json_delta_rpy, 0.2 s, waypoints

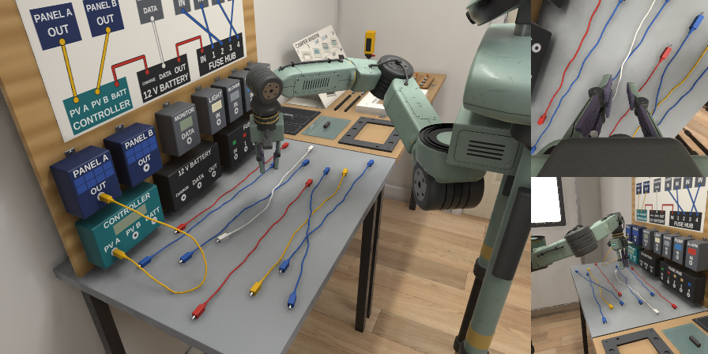R 674 -40 119, 12 -19 -97, -87 -49 -1, 24. Base. Camera 174 795 648, 45 -73 -51, -87 -49 -6

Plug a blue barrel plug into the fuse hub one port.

{"arm": {"position": {"x": -9.2, "y": -63.3, "z": -18.4}, "rotation": {"roll": -0.4, "pitch": 0.5, "yaw": -10.2}}, "base": {"forward": 0.2, "left": 0.0, "turn_left": 0.0}}
